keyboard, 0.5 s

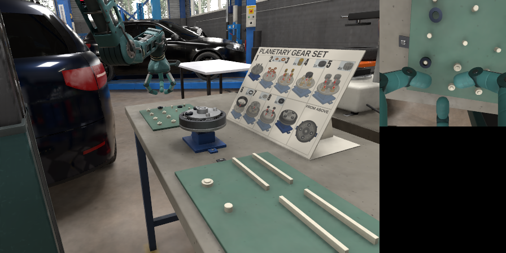R -136 237 1144, 0 100 -1, 2 -1 -100, 34, tips 0 -26 136, 22 13 136, -22 13 137. Base. Camera 318, -2 32 95, 100 5 0

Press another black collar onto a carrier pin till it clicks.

> a12 f28 w27 x1
